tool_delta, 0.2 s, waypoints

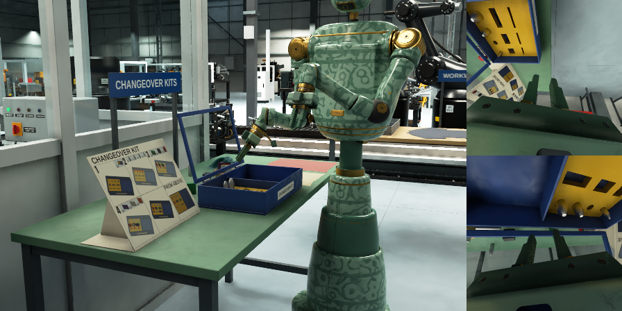R 22 358 1956, -57 82 -2, 2 -2 -100, 34. L 228 196 1745, -29 89 -35, 76 -1 -65, 23. Base. Camera 504, 0 17 98, 100 1 0

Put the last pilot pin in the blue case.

R517459493501503499500 L500500500 B500500500
